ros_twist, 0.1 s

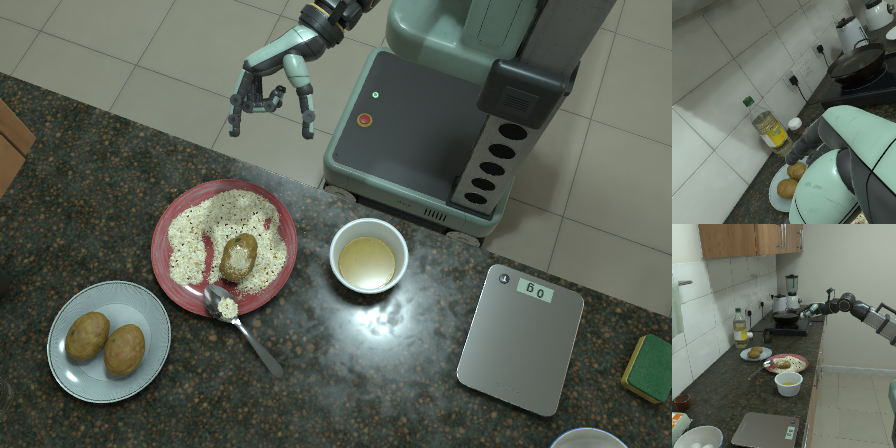R 166 653 1239, -30 85 -42, 95 31 -4, 56, tips 15 -2 125, 15 95 126, 6 43 74, -10 40 66. Camera -58 1010 1978, 12 -33 -94, -93 -37 1

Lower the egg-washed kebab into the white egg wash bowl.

twist: {linear: {x: 0.035, y: 0.005, z: -0.156}, angular: {x: -0.64, y: -0.18, z: -0.22}}
gripper: {position: 0.059}
thumb: {thumb_x: 0.000, thumb_y: 0.000, thumb_z: 0.000}
index: {index_x: 0.000, index_y: 0.000, index_z: 0.000}
middle: {middle_x: 0.000, middle_y: 0.000, middle_z: 0.000}
ring: {ring_x: 0.000, ring_y: 0.000, ring_z: 0.000}
